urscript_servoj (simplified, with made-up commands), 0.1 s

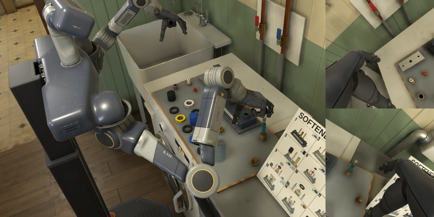R joints 49 72 -56 103 47 -100 42, 529 -258 1076, 0 0 -100, 98 -17 0, 96, tips 15 -12 123, 24 105 124, 6 106 125, -10 40 66, -22 39 59. L joints 62 82 -49 99 68 -98 24, 500 324 1146, 0 0 -100, -100 0 0, 96, tips 15 12 123, 24 -105 124, 6 -106 125, -10 -40 66, -22 -39 60. Torso joints 588. Base. Camera 44 -940 1839, 20 74 -64, 92 -37 -15
right: servoj([0.8576, 1.2530, -0.9797, 1.7957, 0.8212, -1.7503, 0.7285])
right: rq_move(0)
right: set_thumb([0.015, -0.012, 0.123])
right: set_index([0.024, 0.105, 0.124])
right: set_middle([0.006, 0.106, 0.125])
right: set_ring([-0.010, 0.040, 0.066])
right: set_little([-0.022, 0.039, 0.059])
left: servoj([1.0830, 1.4366, -0.8604, 1.7241, 1.1898, -1.7172, 0.4264])
left: rq_move(0)
left: set_thumb([0.015, 0.012, 0.123])
left: set_index([0.024, -0.105, 0.124])
left: set_middle([0.006, -0.106, 0.125])
left: set_ring([-0.010, -0.040, 0.066])
left: set_little([-0.022, -0.039, 0.060])
set_torso([0.588])
set_base([0.000, 0.000, 0.0000])

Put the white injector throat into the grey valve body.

right: servoj([0.8680, 1.2420, -0.9817, 1.7953, 0.8282, -1.7324, 0.6971])
right: set_thumb([0.015, -0.010, 0.124])
right: set_index([0.024, 0.101, 0.125])
right: set_middle([0.006, 0.103, 0.125])
right: set_ring([-0.010, 0.041, 0.066])
right: set_little([-0.021, 0.039, 0.059])
left: servoj([1.0837, 1.4213, -0.8684, 1.7266, 1.1844, -1.7060, 0.4120])
left: set_thumb([0.015, 0.010, 0.124])
left: set_index([0.024, -0.101, 0.125])
left: set_middle([0.006, -0.103, 0.125])
left: set_little([-0.021, -0.039, 0.060])
set_base([0.000, 0.000, -0.0001])
